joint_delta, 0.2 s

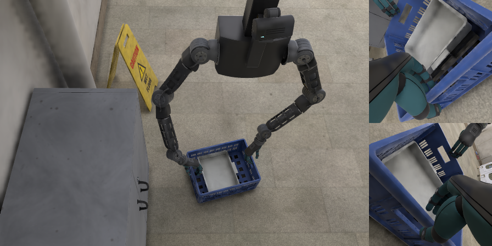R joints 17 40 -64 58 -57 36 31, 379 -255 171, 39 11 -92, -26 97 0, 33, tips 15 22 124, 21 69 125, 4 71 125, -12 70 122. L joints 7 34 -74 85 -16 -31 11, 286 126 171, 32 32 -89, -33 92 21, 31, tips 15 -23 124, 21 -69 126, 4 -69 125, -12 -70 122. Torso joints 9. Base. Camera 1168 -375 2097, -51 3 -86, 2 100 3

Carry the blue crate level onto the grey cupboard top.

R501464512440509515463494t500502500i500495500m500496500r500495500 L494479507457481525509492t500496500i500506500m500505500r500505500 B500500500
